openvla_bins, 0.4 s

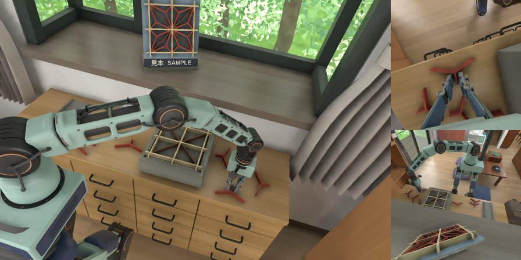R 155 234 1092, -12 71 69, -94 -30 14, 18. Base. Camera 934, 12 -71 -69

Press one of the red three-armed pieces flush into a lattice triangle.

128 128 128 128 128 128 0 128 128 128
